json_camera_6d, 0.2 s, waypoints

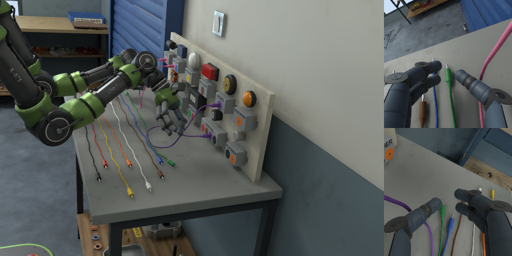R -49 6 1179, 26 85 -46, -65 -20 -73, 19, tips 0 -18 145, 12 18 146, -12 18 147. L -271 -186 1717, -44 20 88, 86 38 34, 19, tips 0 19 145, 12 -17 147, -12 -18 147. Base. Camera 580, 9 -91 -39
{"right": {"position": [-0.049, 0.006, 1.179], "rotation": [0.713, -0.487, -0.504, -0.652, -0.195, -0.733], "gripper": 0.019, "thumb": [0.000, -0.018, 0.145], "index": [0.012, 0.018, 0.146], "middle": [-0.012, 0.018, 0.147]}, "left": {"position": [-0.271, -0.186, 1.717], "rotation": [0.263, -0.905, 0.334, 0.860, 0.377, 0.344], "gripper": 0.019, "thumb": [0.000, 0.019, 0.145], "index": [0.012, -0.017, 0.147], "middle": [-0.012, -0.018, 0.147]}, "base": [0.000, 0.000, 0.000]}

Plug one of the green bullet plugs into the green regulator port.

{"right": {"position": [-0.054, 0.049, 1.195], "rotation": [0.665, -0.471, -0.579, -0.726, -0.228, -0.649], "gripper": 0.018, "thumb": [0.000, -0.018, 0.145], "index": [0.012, 0.017, 0.146], "middle": [-0.012, 0.018, 0.147]}, "left": {"position": [-0.271, -0.186, 1.716], "rotation": [0.266, -0.905, 0.333, 0.860, 0.378, 0.341], "gripper": 0.019, "thumb": [0.000, 0.019, 0.145], "index": [0.012, -0.017, 0.146], "middle": [-0.012, -0.018, 0.147]}, "base": [0.000, -0.001, 0.000]}
